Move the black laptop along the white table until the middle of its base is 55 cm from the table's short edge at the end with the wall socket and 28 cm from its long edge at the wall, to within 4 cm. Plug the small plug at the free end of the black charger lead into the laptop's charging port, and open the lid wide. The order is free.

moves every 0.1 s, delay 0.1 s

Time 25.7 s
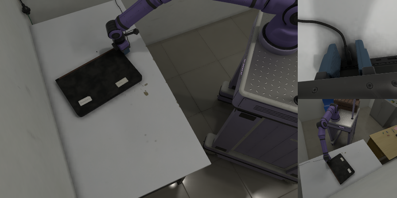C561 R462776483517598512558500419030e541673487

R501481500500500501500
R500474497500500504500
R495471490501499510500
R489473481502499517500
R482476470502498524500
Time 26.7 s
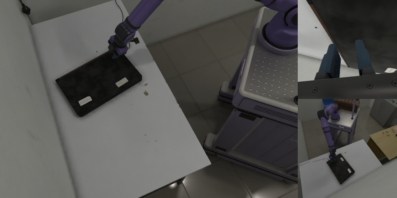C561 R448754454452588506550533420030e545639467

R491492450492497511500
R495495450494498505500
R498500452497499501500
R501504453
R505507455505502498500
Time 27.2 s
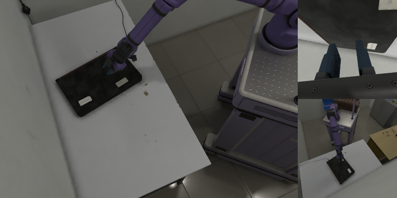C561 R445754427444583496549530418030e545640447

R507509459513504496500e501514457
R509511464521506495500e503521448
R511512470527508496500e506530439
R512511472531508499500e509537436
R510510478531508501500
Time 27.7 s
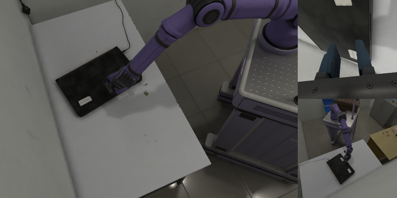C561 R449760409452580536543558431030e547653418

R509511482527507502500
R507513488521505503500
R504516495514503502500
R501516501507502501500
R499512503
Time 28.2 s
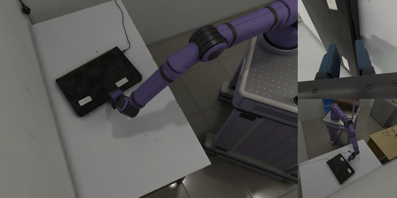C561 R451769403454562564536578450030e550674402

R499507502
hold
R501499501
hold
hold
hold
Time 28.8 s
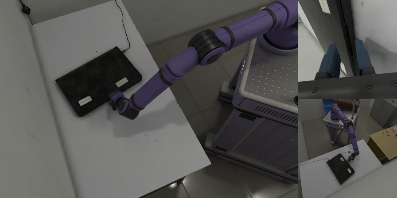C561 R451771403454562564536579450030e550677403

hold
R499499503
R497501507
R496502510
R496502511
R496501509
R497499507
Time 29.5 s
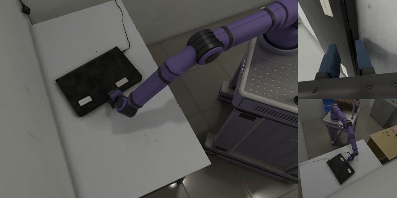C561 R449772408454562564536579450030e548678405

R498496505
R498493503
R499487502
R498480503501500501500
R497472504502500502500
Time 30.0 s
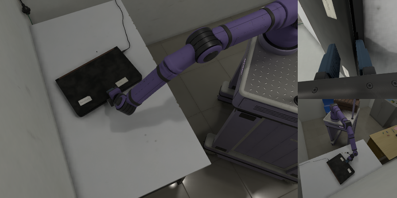C561 R448769409455562564536578450031e548675406

R496465505504500503500
R494458508505500504500
R492454511506500504500
R489452516505500504500
R486453520
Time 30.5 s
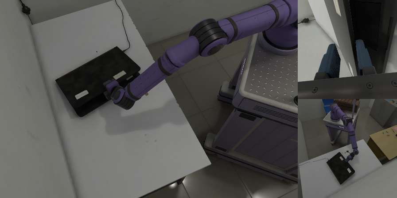C561 R445750412452555568532583455030e550662405

R483454525
R482458528501499501500
R480459530501496501500
R479462531501492500500
R476464534501488500500
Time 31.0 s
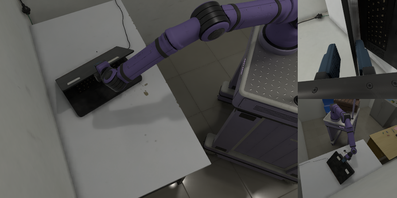C561 R436729425448554567533584457030e549649415

R475466536500486501500e497476530
R474470538500485501500
R474475538500485500500
R473481539501485500500
R472484541501485501500
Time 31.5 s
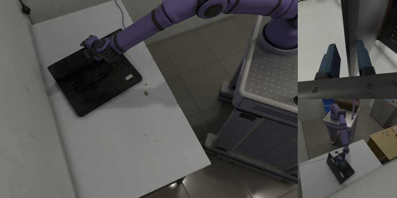C561 R422714444433554551542584467030e547640431

R472489543500485501500
R472494542500487500500
R473500541500491500500
R475503537500495501500
R479504530
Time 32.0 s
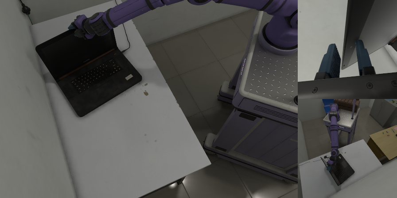C561 R407711465424554536548584477030e541649451

R485505523
R491503515
R494502511
R497501505
R499500502500500500500
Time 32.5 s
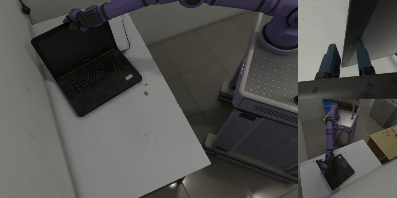C561 R400714475423553535548585478030e539659458

R501498500
hold
hold
R505497496
R510494492500500500504
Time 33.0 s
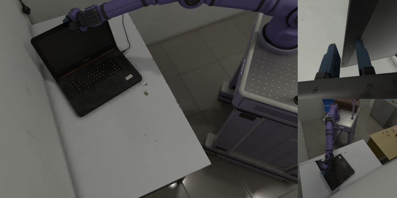C561 R400714475423553535548585478030e539658458

R517490488
R525488485501499498515
R534484486502499495500
R540483489503498493521e519449491
R544484493504498491500e522451498
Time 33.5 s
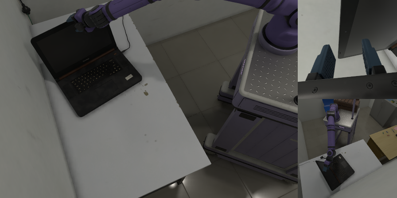C561 R413708468425556535552583480059e547634450

R545484495505498490518
R543484496504497490500
R539486496503497490507
R530489498503498492500
R519493498502499495500
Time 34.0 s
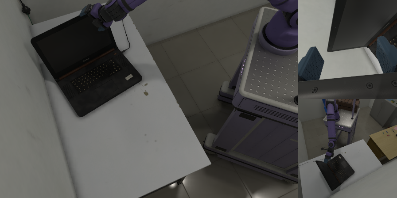C561 R435700466433565536566574489094e558614451

R510496498
R504498500
hold
hold
hold
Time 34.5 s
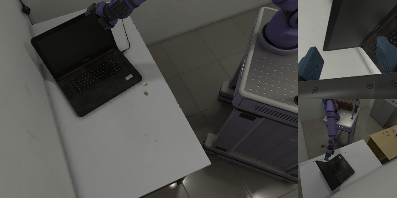C561 R439699465435567536569572490094e559612451

hold
hold
hold
hold
hold
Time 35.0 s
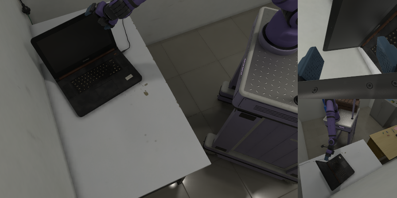C561 R439699465435567536569572490094e559612451

hold
hold
hold
hold
hold
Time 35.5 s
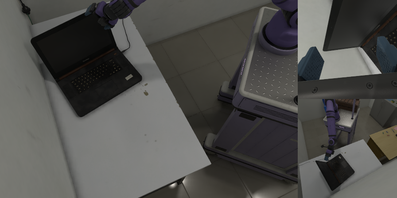C561 R439699465435567536569572490094e559612451

done
